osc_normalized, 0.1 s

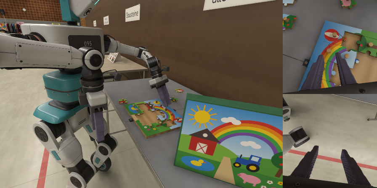R 354 -223 128, 0 0 -100, 79 -62 0, 58. L 517 199 81, 48 -14 -87, -28 -96 0, 30. Base. Camera 639 -542 458, -33 85 -40, 92 38 4

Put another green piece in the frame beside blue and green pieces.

[0.000, 0.000, 0.000, 0.000, 0.000, 0.000, 0.10, -0.002, 0.155, -0.004, -0.002, 0.072, 0.222, 0.09, 0.000, 0.000, 0.000]
